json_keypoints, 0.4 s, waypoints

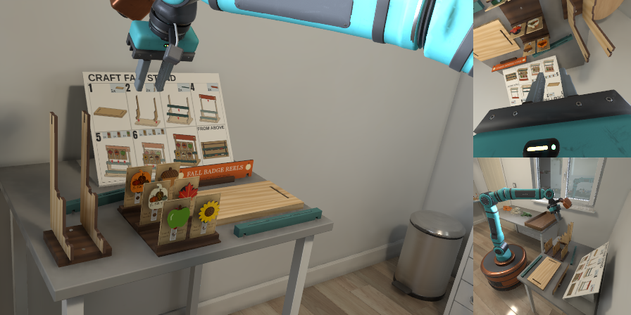R 575 493 332, 45 16 -88, -31 95 1, 30. Camera -310 552 518, 91 -25 -33, -22 -97 13
{"arm": {"points": [520.1, 474.2, 436.8, 582.5, 469.5, 331.4, 566.9, 517.0, 331.9]}}

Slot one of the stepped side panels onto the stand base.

{"arm": {"points": [529.5, 571.1, 404.5, 595.6, 569.4, 301.3, 579.0, 616.5, 302.0]}}
